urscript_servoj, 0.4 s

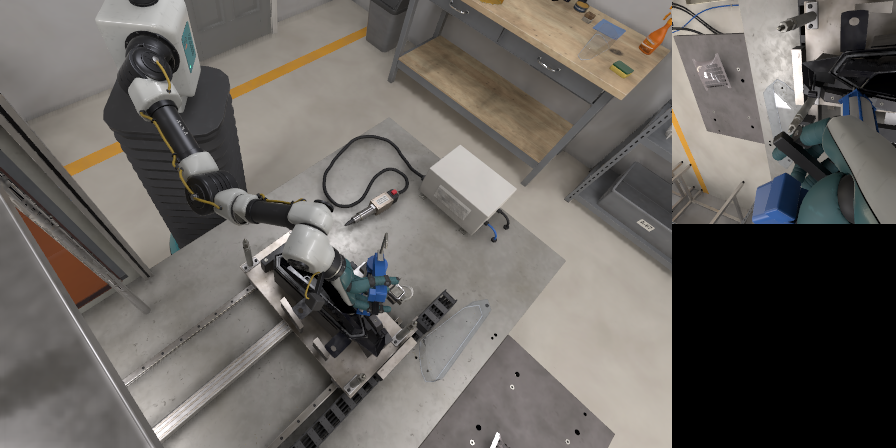R joints 51 52 60 45 -69 152, 596 -691 449, 100 -7 -6, -7 -20 -98, 48, tips 0 14 125, 27 86 128, 5 67 115, -14 71 123, -26 84 110. Torso joints 465. Base. Camera 394 -947 1182, 11 50 -86, 99 -2 11
servoj([0.8914, 0.8992, 1.0535, 0.7844, -1.2094, 2.6598])
rq_move(129)
set_thumb([0.000, 0.014, 0.125])
set_index([0.027, 0.086, 0.128])
set_middle([0.005, 0.067, 0.115])
set_ring([-0.014, 0.071, 0.123])
set_little([-0.026, 0.084, 0.110])
set_torso([0.465])
set_base([0.000, 0.000, 0.0000])

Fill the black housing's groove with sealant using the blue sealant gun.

servoj([0.8977, 0.9005, 1.0508, 0.7917, -1.2183, 2.6650])
rq_move(123)
set_thumb([0.000, 0.030, 0.124])
set_index([0.019, 0.108, 0.123])
set_middle([0.005, 0.084, 0.118])
set_ring([-0.014, 0.060, 0.121])
set_little([-0.024, 0.077, 0.111])
set_base([0.000, 0.000, 0.0003])
